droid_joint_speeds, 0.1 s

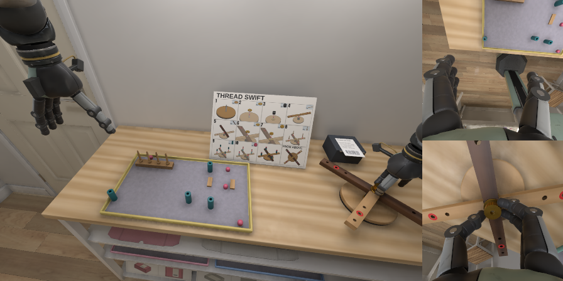R joints 107 54 -119 66 -80 15 153, 578 -511 98, 0 1 -100, 60 -80 0, 24, tips 0 -21 145, 23 17 146, 0 21 147, -23 78 145. L joints -15 143 25 103 -76 49 -141, 470 366 355, 0 0 -100, 0 -100 0, 126, tips 0 76 145, 23 -74 147, 0 -74 147, -23 -74 147. Torso joints 727. Base. Camera 139 9 614, 77 9 -64, 11 -99 0

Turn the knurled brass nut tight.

[0.15, -0.10, -0.37, -0.04, 0.17, 0.23, -1.87, 0.80, 0.000, -0.013, 0.006, 0.000, 0.012, 0.003, 0.000, 0.015, 0.004, 0.000, 0.000, 0.000, 0.00, -0.01, 0.00, 0.02, 0.01, -0.01, 0.01, 0.00, 0.000, 0.000, 0.000, 0.000, 0.000, 0.000, 0.000, 0.000, 0.000, 0.000, 0.000, 0.000, 0.006, 0.000, 0.000, 0.00]
